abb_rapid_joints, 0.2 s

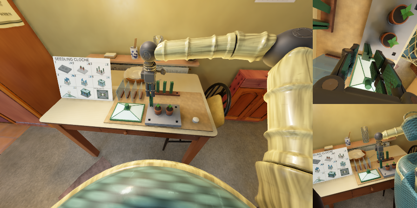R joints 112 22 79 108 109 82 -7, 626 86 914, 1 0 -100, -100 -1 -1, 38. Torso joints 471. Camera 130 7 1320, 69 7 -72, 9 -100 0
MoveAbsJ [112.3,21.9,79.3,108.1,108.8,81.9,-7.4], vmax, fine, tool0;
g_MoveTo 38.2;
Set_torso [470.8];

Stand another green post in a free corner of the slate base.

MoveAbsJ [112.8,21.9,79.3,103.9,109.9,83.3,-9.3], vmax, fine, tool0;
